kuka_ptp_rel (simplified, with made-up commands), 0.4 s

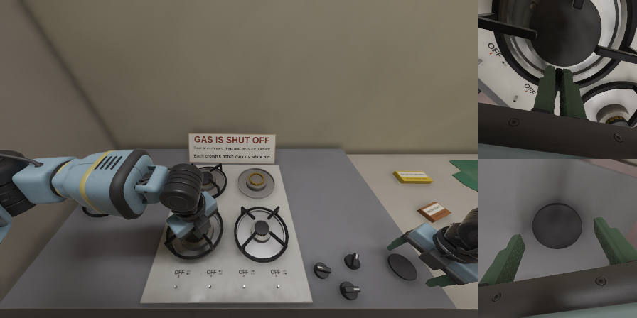R joints 85 97 -91 125 -103 67 -87, 295 -469 41, 0 0 -100, -89 -47 0, 85. L joints 104 34 -97 125 79 -84 137, 361 109 87, 0 0 -100, 71 -70 0, 7. Torso joints 453. Base. Head 0 44. Camera 168 0 553, 73 0 -69, 0 -100 0

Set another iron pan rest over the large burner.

R: PTP_REL {A1 -2.59, A2 -2.15, A3 -2.04, A4 -1.86, A5 -2.89, A6 -3.77, A7 1.44}
L: PTP_REL {A1 -2.33, A2 -0.04, A3 -1.44, A4 -1.17, A5 -2.91, A6 1.51, A7 -0.62}
L: GRIP(0.0)
